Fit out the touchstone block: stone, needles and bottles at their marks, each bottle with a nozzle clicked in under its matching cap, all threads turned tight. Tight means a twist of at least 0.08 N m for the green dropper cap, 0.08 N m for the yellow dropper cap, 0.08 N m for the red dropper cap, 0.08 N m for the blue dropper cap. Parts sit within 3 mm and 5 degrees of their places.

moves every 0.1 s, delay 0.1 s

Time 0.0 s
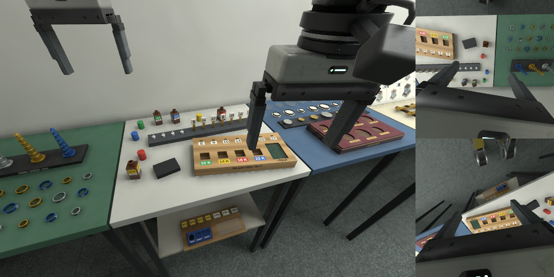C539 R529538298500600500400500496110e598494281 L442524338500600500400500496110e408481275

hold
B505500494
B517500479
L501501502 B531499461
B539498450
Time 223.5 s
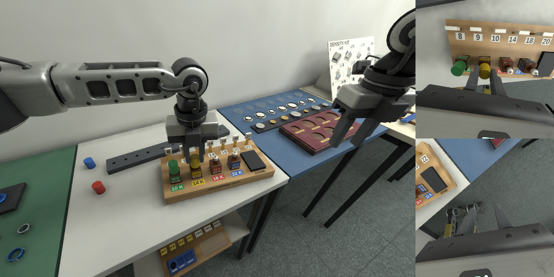C539 R574558321500600500600500504040e618510264 L489578328501600500600499493024e422520300

L500500500500552501500
L499500500500553500500
L499501500500553500500e500500500
L499501500500553500500
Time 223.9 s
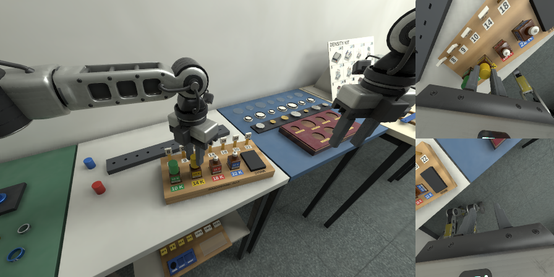C539 R574558321500600500600500504040e618510264 L489578328500600500564500424024e422521300

L500500500500553500500
L500500500500553500500
L500500500501553500500
L500500500501553500500
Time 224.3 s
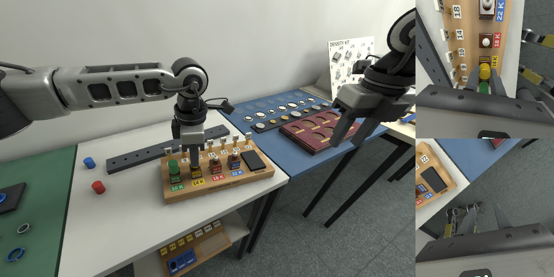C539 R574558321500600500600500504040e618510264 L489578328500600500489500401024e422522300

L500501501500552500500
L500501501500552500500
L500500501501553500500
L500500500501553500500
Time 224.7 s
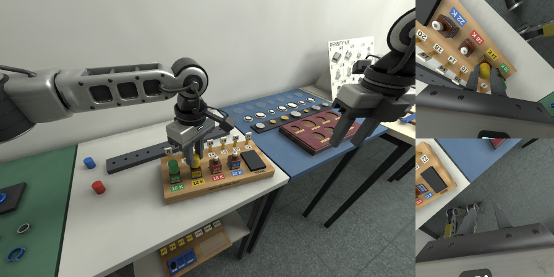C539 R574558321500600500600500504040e618510264 L489578328500600500421500438024e422524300

L500500500500553500500
L500500500500553500500
L500501500500553500500e500499500
L500501500500553500500
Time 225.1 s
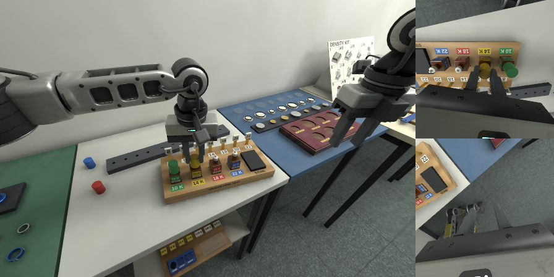C539 R574558321500600500600500504040e618510264 L489578328500600500401500514024e422524300

L501500500500553500500
L501500500500553500500
L500500500500549500500
L500500500500530500500
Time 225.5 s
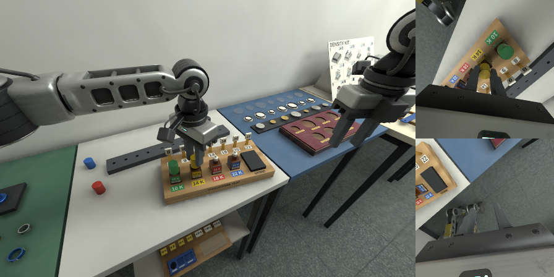C539 R574558321500600500600500504040e618510264 L489578328500600500440500580024e422525301

L500500500500511500500
hold
hold
L500500500500499500510
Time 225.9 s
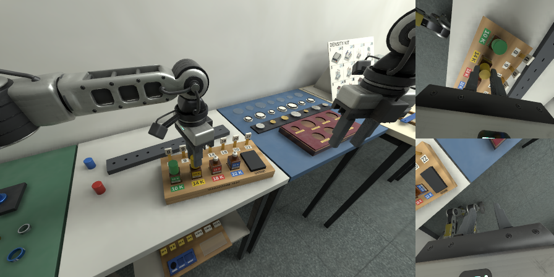C539 R574558321500600500600500504040e618510264 L489578328500600500448500585024e422525301

L500500500500499500507
hold
hold
L500500500500497500500
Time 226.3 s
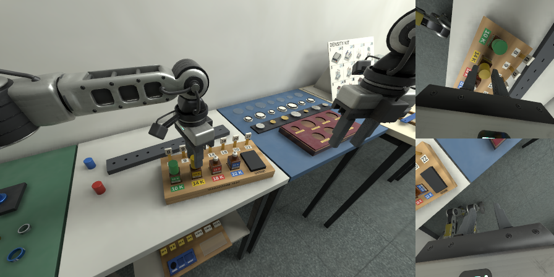C539 R574558321500600500600500504040e618510264 L489578328500600500447500585031e422525301

L500500500500478500500
L500500500500458499500
L500500500500449499500
L500500500500447500500
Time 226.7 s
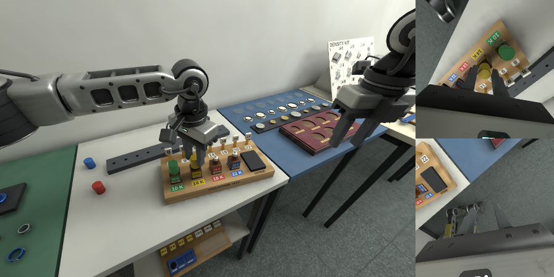C539 R574558321500600500600500504040e618510264 L489578328500600500412500547031e422525300

L500500500500447500500e501495500
L500500500500448500500
L500500500500448500500
L500500500500447500500
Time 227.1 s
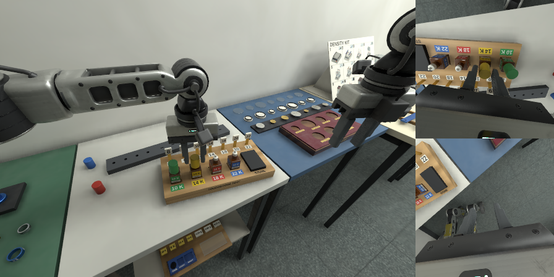C539 R574558321500600500600500504040e618510264 L489578328500600500405500469031e422523300

L500500500500447500500
L500500500500447500500
L500500500500447499500
L500500500500447499500
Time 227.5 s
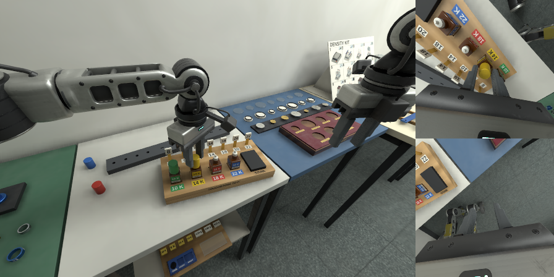C539 R574558321500600500600500504040e618510264 L489578328500600500457500410031e422523300

L500500500500448500500
L500500500500448500500
L500500500500447500500e501495500
L500500500500447500500
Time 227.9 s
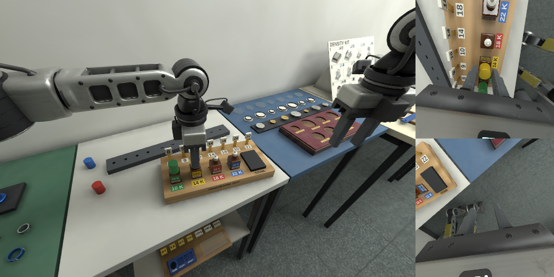C539 R574558321500600500600500504040e618510264 L489578328500600500534500406031e422522300

L500500500500447500500
L500500500500447500500
L500500500500448500500
L500500500500448500500
